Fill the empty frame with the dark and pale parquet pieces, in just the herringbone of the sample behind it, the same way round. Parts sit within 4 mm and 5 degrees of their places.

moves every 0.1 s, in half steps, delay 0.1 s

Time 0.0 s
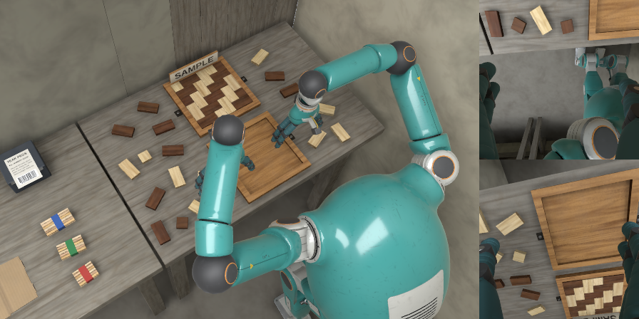C561 R560802441500600500410500456126t500425646i512574647m488574647e625755475 L506781392500600500589500545126t500575645i512426647m488426647e501747321

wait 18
R499502502t500501500i500499500m500499500
R499510509t500509500i500491500m500491500
R497518522t500512500i500488500m500488500
R495526540t500511500i500489500m500489500
R493532558t500508499i500490499m500490499
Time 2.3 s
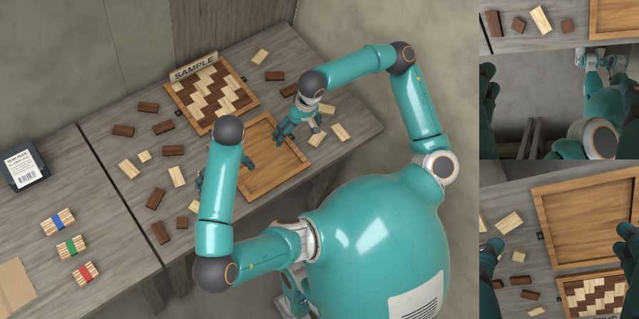C561 R560805445500600500410500456108t500436646i512562647m488562647e626758477 L506781392500600500589500545126t500575645i512426647m488426647e501747321

R491536575t500506500i500489500m500489500
R487536588t500506500i500489500m500489500e514528519
R487536592t500506500i500488500m500488500
R487536595t500507500i500489496m500489496
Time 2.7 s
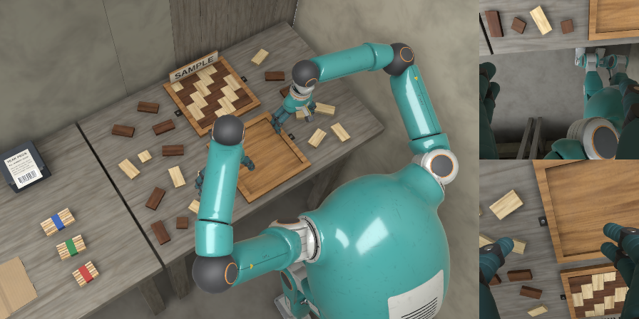C561 R557812461501600500410501456091t500443646i512551647m488551647e628765481 L506781392500600500589500545126t500575645i512426647m488426647e501747321

R487536595t500508500i500489492m500489492
R487536595t500508500i500487485m500487485
R487536592t500509497i500489487m500489487e494522506
R488536590t500509493i500496493m500496493
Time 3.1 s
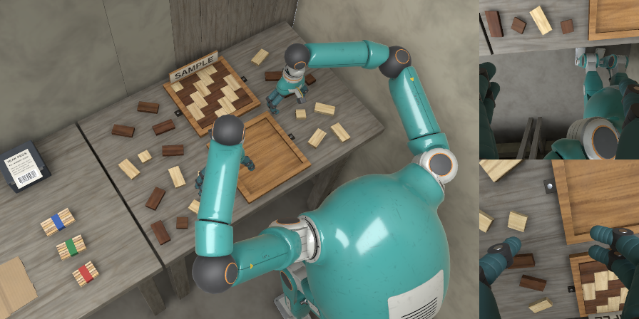C561 R554821484501600499410500456062t500454645i512532633m488532633e628772483 L506781392500600500589500545126t500575645i512426647m488426647e501747321

R489534582t500509490i500498497m500498497
R491534568t500512486i500499499m500499499
R492526548t500509496i500499499m500499499
R496518531t500498501i500499500m500499500
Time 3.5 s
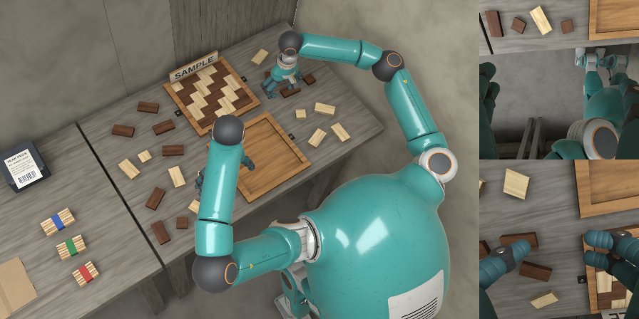C561 R552828499501600499410500456046t500467632i512531631m488531631e624777484 L506781392500600500589500545126t500575645i512426647m488426647e501747321

R497508515t500499499
Rt500501495
R500500500t500503496
Rt500501499i500498499m500498499
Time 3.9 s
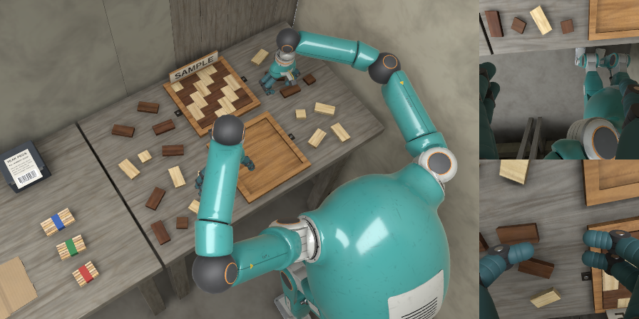C561 R552829501501600500410501456045t500468631i512530631m488530631e624778483 L506781392500600500589500545126t500575645i512426647m488426647e501747321

Rt500502499i500500499m500500499
Rt500501499i500499499m500499499 B500502500
Rt500503499i500497500m500497500 B499506500
Rt500505497i500496499m500496499 B498511501
Rt500500499i500501501m500501501 B497516502
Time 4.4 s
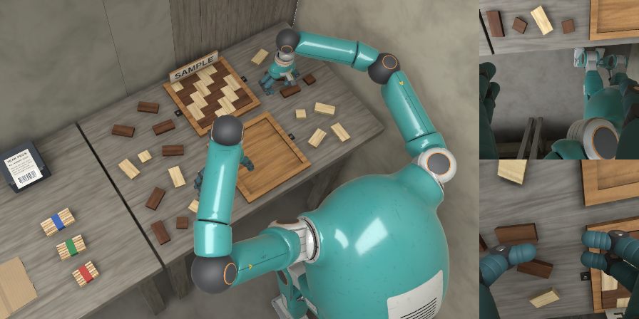C561 R549829499500600500410500456038t500471628i512527630m488527630e622778482 L503781390500600500589500545126t500575645i512426647m488426647e499747320

Rt500499500 B496520502
B496524501
Rt500499501 B495527502
Ri500501500 B495530502
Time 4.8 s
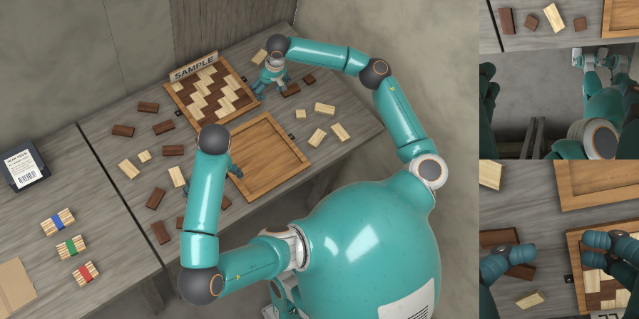C561 R539829492501600500411500455043t500469629i512529631m488529631e613778476 L494781383500600500589500545126t500575645i512426647m488426647e491747313

B494532502
B494534503
B493536503
B493537503
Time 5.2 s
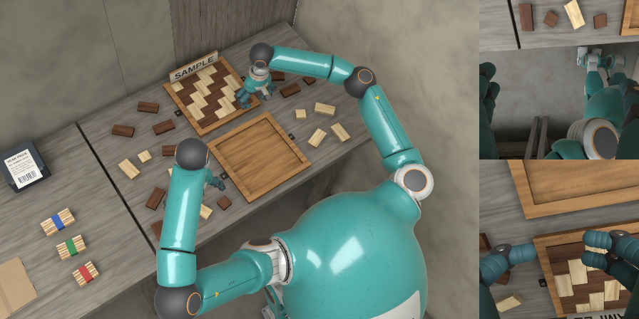C561 R526829482501600500411500454043t500469630i512530631m488529631e600778467 L482781372500600500589500546126t500575645i512426647m488426647e479747303

B493538503
B493538503
B494537502
B494535502
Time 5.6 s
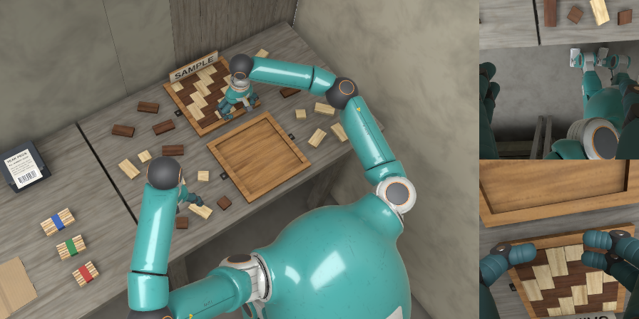C561 R512829471501600500411501454043t500469630i512530631m488529631e586778457 L468781361500600500588500547126t500575645i512426647m488426647e466747292

B494534503
B494532503
B495529502
B495525502
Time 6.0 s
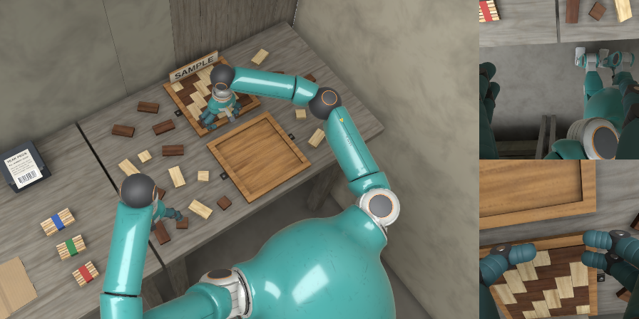C561 R501829463501600500412501453043t500469630i512530631m488529631e574778448 L458781353500600500588500547126t500575645i512426647m488426647e456747282

B496522502
B497518501
B497514501
B498510501
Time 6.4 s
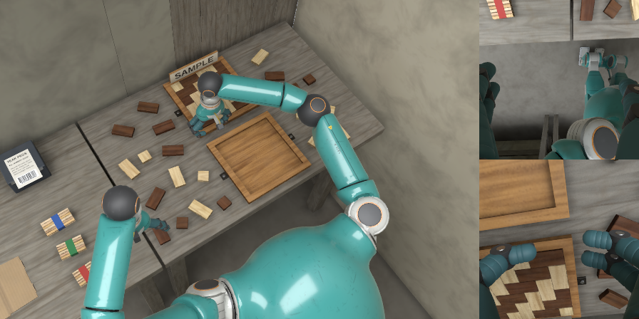C561 R493829457501600500412501453043t500469630i512530631m488529631e567778443 L451781347500600500588500548126t500575645i512426647m488426647e449747277

hold
hold
hold
hold
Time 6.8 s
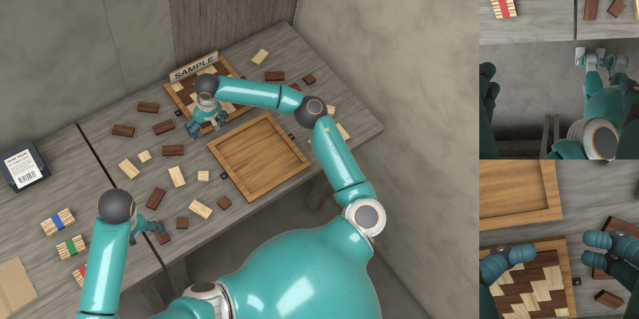C561 R493829457501600500412500453043t500469630i512530631m488529631e566778442 L451781347500600500588500548126t500575645i512426647m488426647e448747276

hold
hold
hold
hold
L500502500
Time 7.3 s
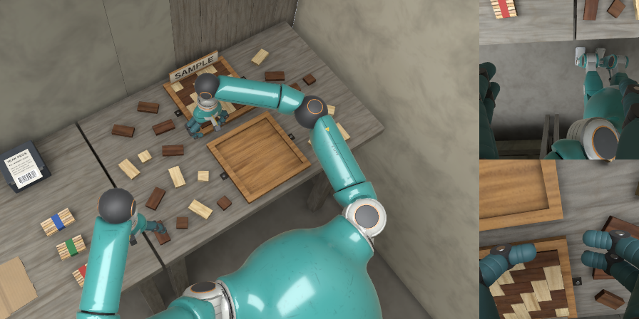C561 R493829457501600500412501453043t500469630i512530631m488529631e566778442 L451781347500600500588500548126t500575645i512426647m488426647e449747276

L494510501500498500500
L486524503501494498500e477520502
L479540506501492496500e462534503
L475558512499490494500e450546510
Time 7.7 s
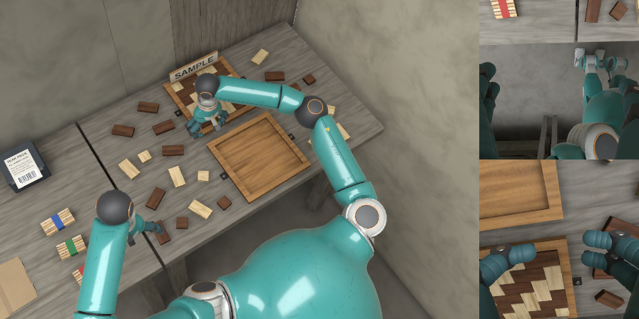C561 R493829457501600500412500453043t500469630i512530631m488529631e566778442 L449786347502600500586498551126t500575645i512426647m488426647e444751276

L478574519499490494500e443556517
L487584527499492497500e436564527
L496590535498496499500e436566539
L510592543e438568553
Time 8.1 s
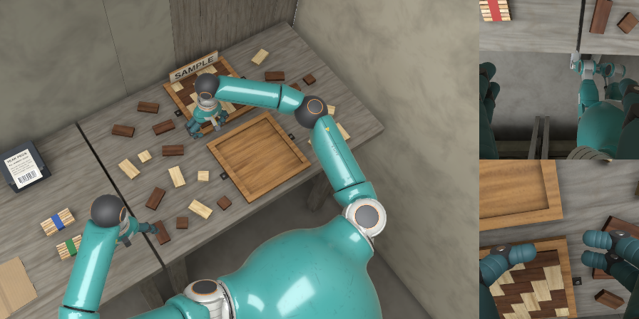C561 R493829457500600500412500453043t500469630i512530631m488529631e566778442 L446804353505600499583496556126t500575645i512426647m488426647e431764282

L524588547499502502500e446564563
L534580547501506503500e454558568
L540570544501508503500e462548571
L544556539502508504500e475532570
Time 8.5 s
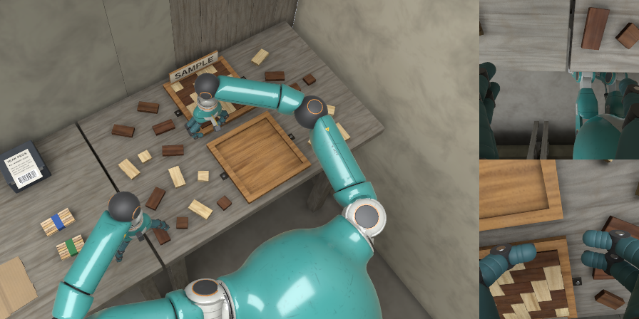C561 R493829457501600500412501453043t500469630i512530631m488529631e566778442 L454823364503600498586498552126t500575645i512426647m488426647e420777297

L539544531504508505500e484524559
L532532521504508505500e491518547
L521520512e496510531
L510510507502502501500e500500514
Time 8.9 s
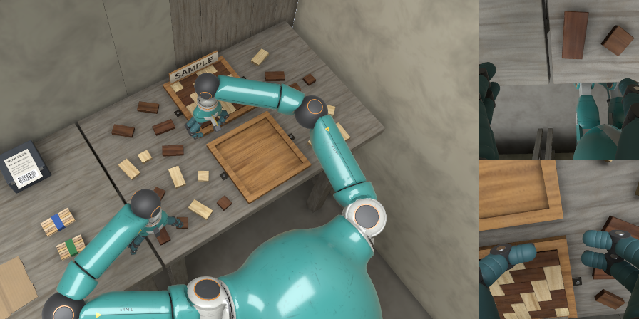C561 R493829457501600500412501453043t500469630i512530631m488529631e566778442 L459829368500600500588500548126t500575645i512426647m488426647e417781307

Le499502502
hold
hold
R502500501 Lt500499500i500501500m500501500
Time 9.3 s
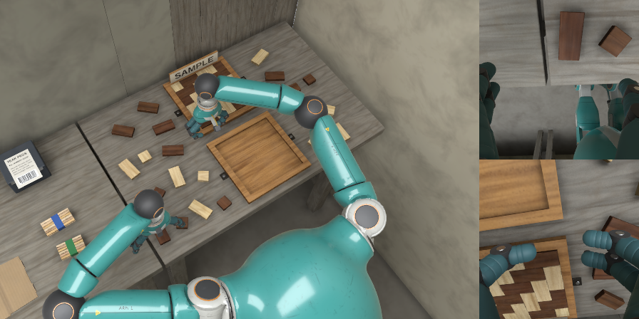C561 R493829457501600500412501453043t500469630i512530631m488529631e566778442 L460830368500600500588500548126t500575645i512426647m488426647e417781307

R508502503500502500500 L500502500t500491500i500509500m500509500
R516506506500504500500 L500506500t500488500i500512500m500512500
R528510512500508500500 L501510503t500489500i500511500m500511500
R541512518500510500500 L498512506t500492500i500511500m500511500
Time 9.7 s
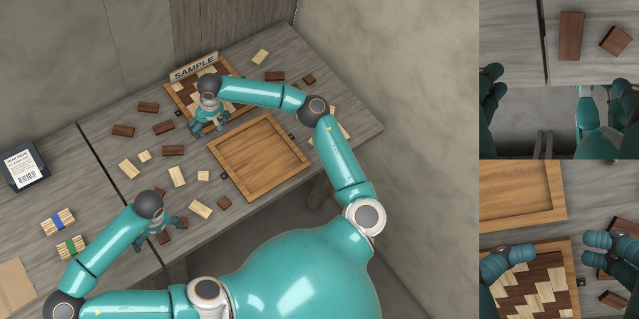C561 R497830458501600500410501455043t500469630i512530631m488529631e569778444 L460831368500600500588500548109t500564646i512438647m488438647e417782308

R553512521500510500500 L500512507t500493500i500511500m500511500
R563512525500510500500 L500512507t500494500i500511500m500511500
R568512528500510500500e565502517 L499512509t500494500i500511500m500511500
R568512528500510500500e569498512 L499512509t500494499i500511496m500511496
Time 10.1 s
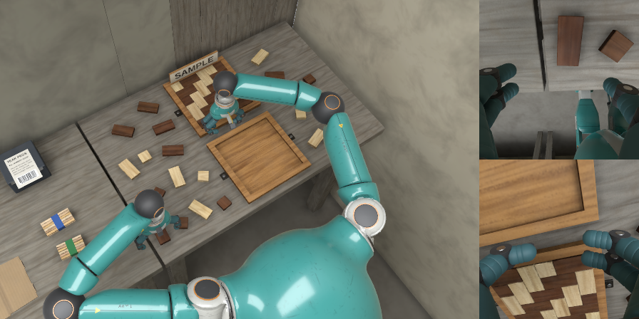C561 R510833464500600500407500462043t500469630i512530631m488529631e582780448 L459833370500600500588500548089t500556646i512450647m488450647e417783309

R569514527498510499500 L500512507t500493499i500511492m500511492
R569514527498510499500 L500514507t500492499i500513486m500513486
R566510527500510500500 L499512509t500491497i500512487m500512487
R566512527500512500500 L499512509t500491494i500504493m500504493
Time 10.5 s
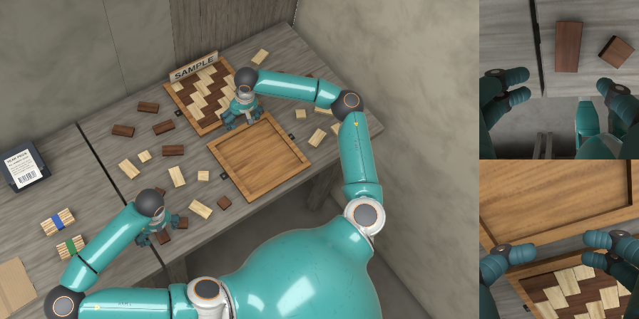C561 R524836470500600500405500469043t500469630i512530631m488529631e596781450 L459836372500600500588500548063t500547645i512467634m488467634e416785311

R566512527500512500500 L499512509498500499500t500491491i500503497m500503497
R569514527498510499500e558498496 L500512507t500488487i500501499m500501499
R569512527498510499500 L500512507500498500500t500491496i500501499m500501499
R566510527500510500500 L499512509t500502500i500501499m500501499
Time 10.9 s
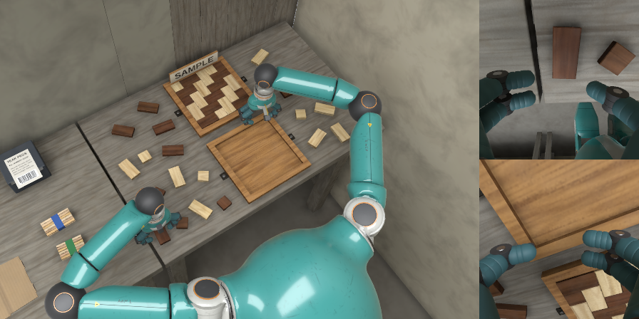C561 R539839475500600499403500478043t500469630i512530631m488529631e609781450 L459839374500600499588500548046t500533633i512469631m488469631e416787313

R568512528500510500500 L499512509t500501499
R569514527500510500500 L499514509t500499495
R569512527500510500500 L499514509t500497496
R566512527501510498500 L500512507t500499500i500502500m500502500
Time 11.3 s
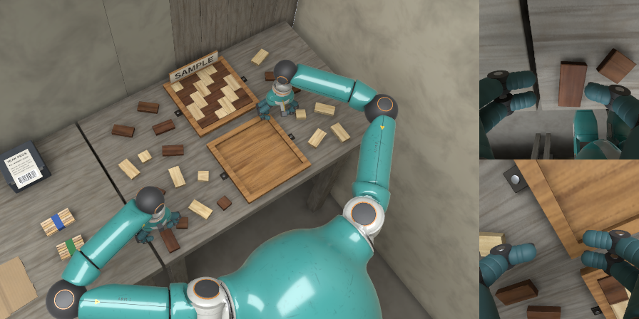C561 R554841481500600499401500485043t500469630i512530631m488529631e620782448 L459842376500600500587500549046t500533630i512470630m488470630e415789315

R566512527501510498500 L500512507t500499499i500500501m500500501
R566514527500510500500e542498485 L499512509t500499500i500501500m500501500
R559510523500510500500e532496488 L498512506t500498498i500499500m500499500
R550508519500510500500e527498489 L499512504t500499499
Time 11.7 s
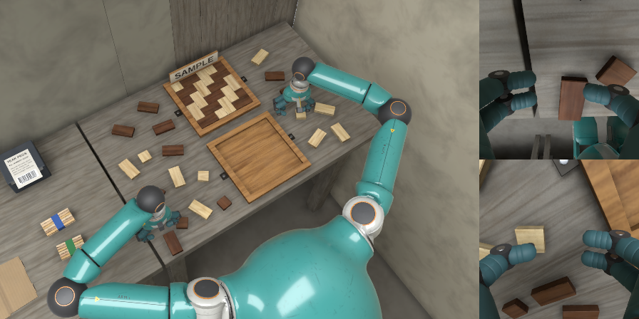C561 R569844487500600500400500493043t500469630i512530631m488529631e629782445 L459845377500600500587500549044t500531630i512471631m488471631e415790316

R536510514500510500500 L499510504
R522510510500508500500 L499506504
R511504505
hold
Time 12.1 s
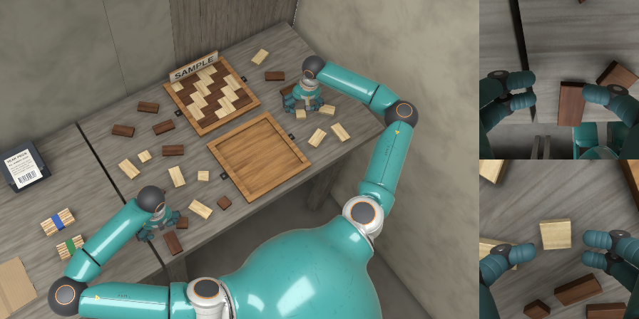C561 R573846489500600500400500498043t500469630i512530631m488529631e632783444 L459846378500600500587500549044t500531629i512470631m488470631e415791317

hold
hold
L517502485
L537502470
L546502463498502499500e502490501
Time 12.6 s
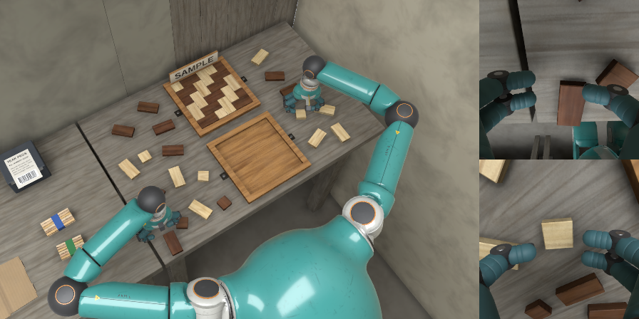C561 R573846489500600500400500498043t500469630i512530631m488529631e632783444 L463846375500600500587500549044t500531629i512470631m488470631e415791317

L543500464e501492503
L527500477
hold
hold
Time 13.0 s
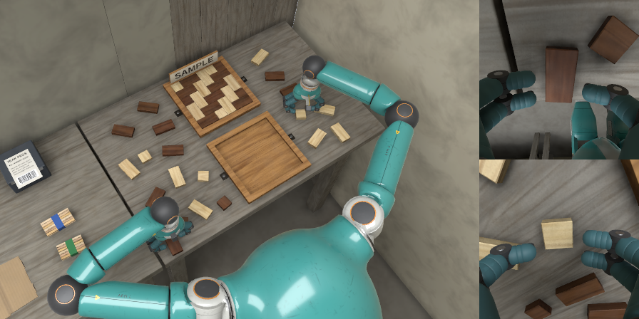C561 R573846489500600500400500498043t500469630i512530631m488529631e632783444 L469846370501600499588500548044t500531629i512470631m488470631e415790318

hold
R500490500500498500500 L500490500500508500500
R500480500 L500480500500516500500
R500470500500494500500 L500472500500528500500
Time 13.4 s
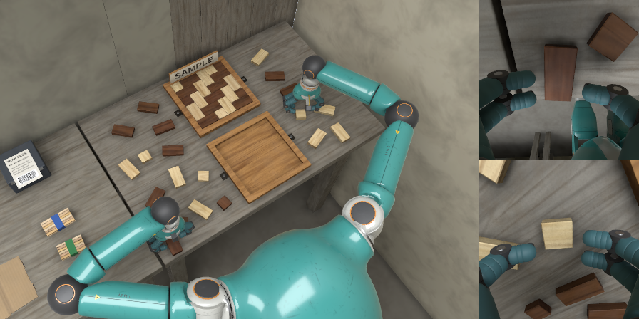C561 R573844489500600500400500497043t500469630i512530631m488529631e632782444 L469844370501600499591500543044t500531629i512470631m488470631e415790318

R500466500500492500500 L500466500500540500500
R500464500500490500500 L500464500500554500500
R500464500500488500500 L500464500502562501500
R500462500498490499500 L500464500502560501500
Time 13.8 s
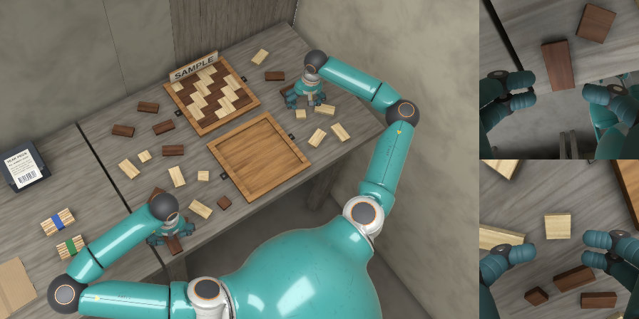C561 R573836489500600500401500489043t500469630i512530631m488529631e632780443 L469836370500600500600500506044t500531629i512470631m488470631e416788318

R500464500498492499500 L500464500500554500500
R499474502500492500500 L500472500498540499500e502486501
R500482500 L500482500500526500500e501488498
L500492500500512500500e500498500
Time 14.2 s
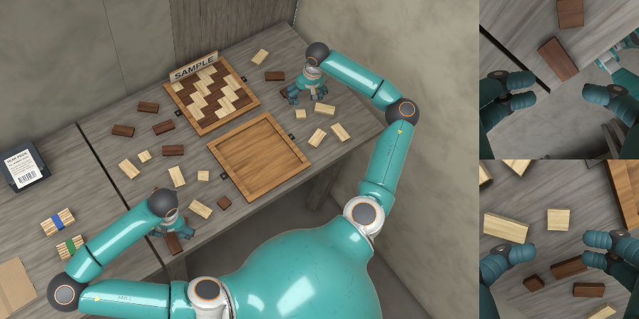C561 R573830489501600499401500484043t500469630i512530631m488529631e631778443 L469831370501600500597499477044t500531629i512470631m488470631e416785318

hold
hold
hold
B502502497
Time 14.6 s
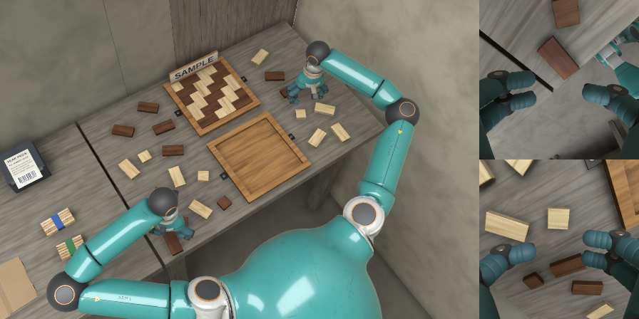C561 R573829489501600499401500485043t500469630i512530631m488529631e631779443 L469830370501600500596499474044t500531629i512470631m488470631e416786319

B509509490
B517517480
B524523472
B526526469
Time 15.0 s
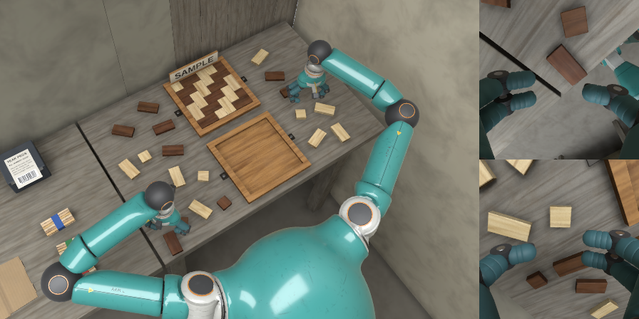C561 R574829491500600499401500490043t500469630i512530631m488529631e629779442 L463830377500600500595500469044t500531629i512470631m488470631e408786329

R499500502 B524524472
B518518479
B509509489
hold
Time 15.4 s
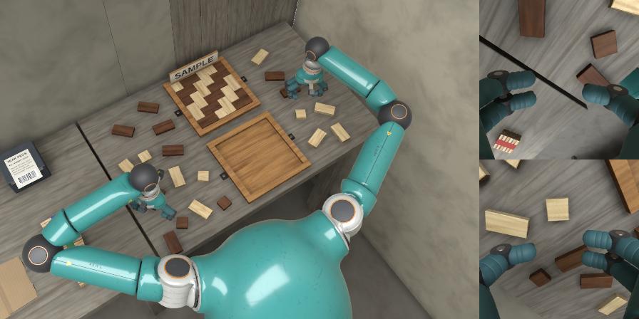C561 R573830493501600499400501496043t500469630i512530631m488529631e625779440 L455830387501600499593499463044t500531629i512470631m488470631e397786342

hold
hold
hold
hold
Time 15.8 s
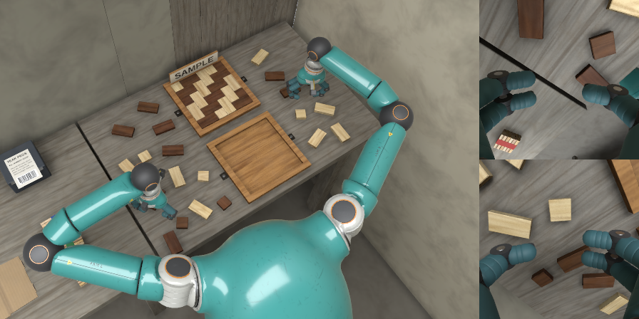C561 R574829493500600499400500496043t500469630i512530631m488529631e626779440 L456830387501600500593499463044t500531629i512470631m488470631e398786342

hold
hold
R499512497 L498512511
R499526494 L496526524
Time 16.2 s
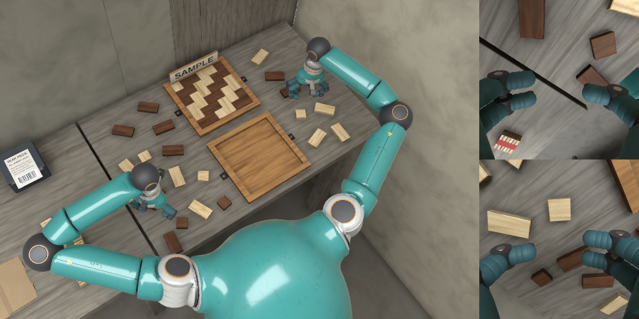C561 R574831492501600499400501496043t500469630i512530631m488529631e626779440 L456832388500600500593499463044t500531629i512470631m488470631e398786342

R500540493 L494542542500502500500
R499546490 L492552555
R499548487 L489554563500502500500
R499546487 L489548563
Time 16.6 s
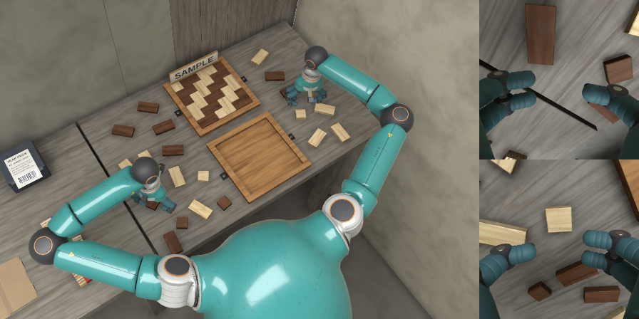C561 R574840490501600499400501496043t500469630i512530631m488529631e628782440 L454841398501600499592499461044t500531629i512470631m488470631e398794350

R499536490 L491532549502502501500
R500524493 L495516533
R501512496 L496504517
hold
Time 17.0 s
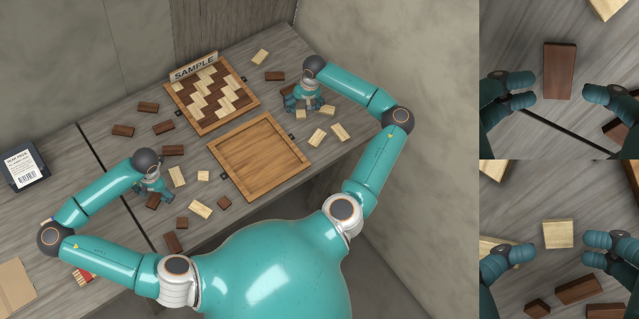C561 R574845489501600499400501496043t500469630i512530631m488529631e629783440 L453846406500600499592499461044t500531629i512470631m488470631e400798354

L500500500
hold
L500502500
L502512501500502500500
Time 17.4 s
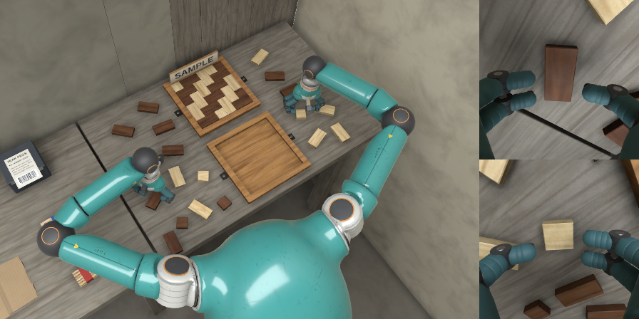C561 R574846489501600499400500496043t500469630i512530631m488529631e629783440 L453846406500600500592500461044t500531629i512470631m488470631e400798354

L502522501500504500500t500497500i500503500m500503500
L500524500i500502499m500502499
L500522500t500496500i500503500m500503500
L501516498t500496500i500505500m500505500
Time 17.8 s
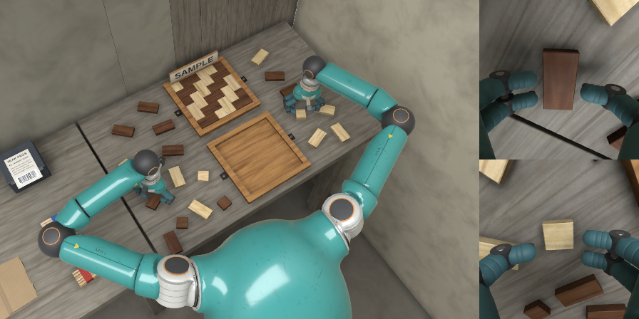C561 R574845489501600499400500496043t500469630i512530631m488529631e629783440 L453852406500600499591500459038t500528629i512472630m488472630e400801354

L500508500t500496500
Li500505500m500505500
L500502500t500498500i500505500m500505500
Lt500498500i500505500m500505500
Lt500502500i500501500m500501500
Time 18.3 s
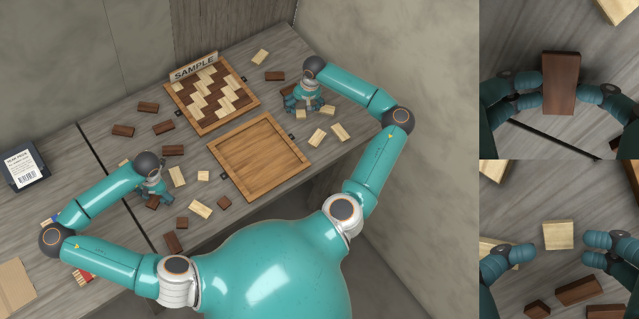C561 R574845489500600499400500496043t500469630i512530631m488529631e629783440 L453852406500600500591500459030t500525630i512478631m488478631e400801354

Lt500499499i500501499m500501499
Li500501499m500501499
L500498500t500496499i500503499m500503499
L500484500
L503470499500502500500
L515462503500506500500t500496498i500503499m500503499
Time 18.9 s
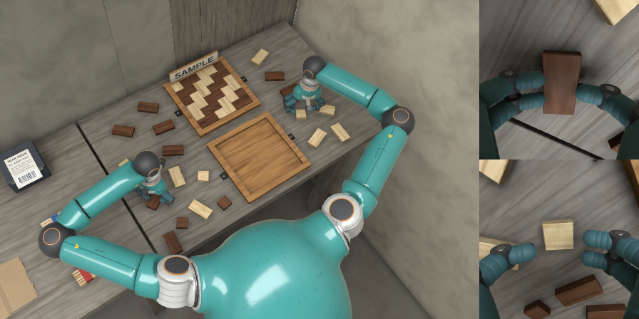C561 R574846489501600499400500496043t500469630i512530631m488529631e629783440 L453850406500600500591500459029t500525629i512479630m488479630e400800355

L528460504500510500500i500504499m500504499e510482528
L549468509500514500500t500495498
L567478511500516500500t500494498i500505499m500505499
L587488514500518500500e544498582
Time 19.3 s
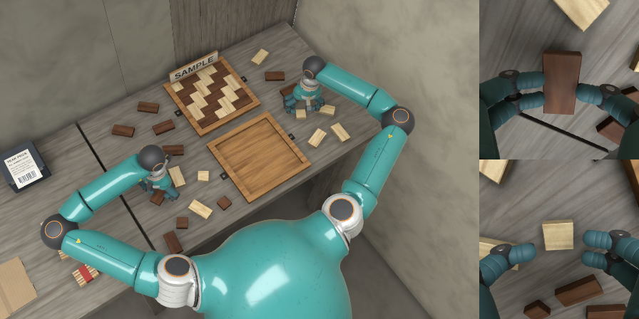C561 R574845489501600499400501496043t500469630i512530631m488529631e629784440 L461843407500600500587500451029t500524629i512479631m488479631e404798365

L600496516500518500500e552488588
L606500518500518500500e563490590
L607500516498518499500e574496588
L607498516499518497500e575488579
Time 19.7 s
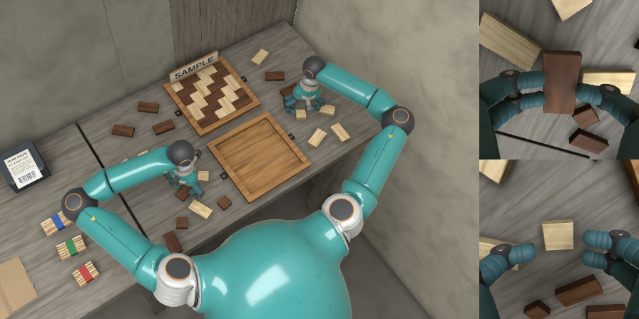C561 R574845489501600499400501496043t500469630i512530631m488529631e629783440 L483842411500600500580500440028t500524630i512479631m488479631e418796384

L605500515501516498500e580474571
L604500517500516500500
L606498518501518498500
L606502518501518498500
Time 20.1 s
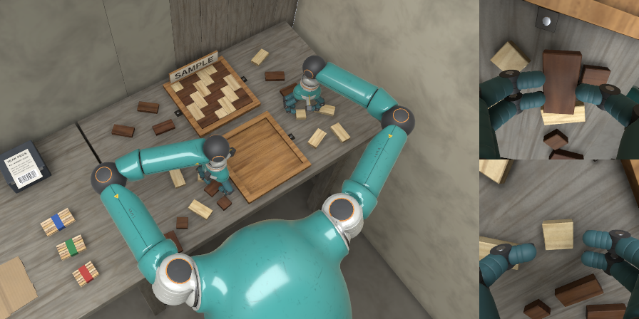C561 R574845489501600499400501496043t500469630i512530631m488529631e629783440 L509842415500600499570499429028t500524630i512479631m488479631e436793399

L603502516501518498500
L592506513501518498500
L576510512501518498500
L554512509501514498500
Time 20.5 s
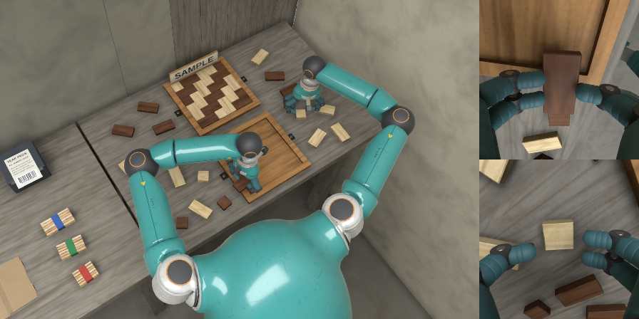C561 R574846489501600499400501496043t500469630i512530631m488529631e629783440 L527843418500600499561499421028t500524630i512479631m488479631e455793407

L534512506500510500500
L518506502500506500500
hold
hold
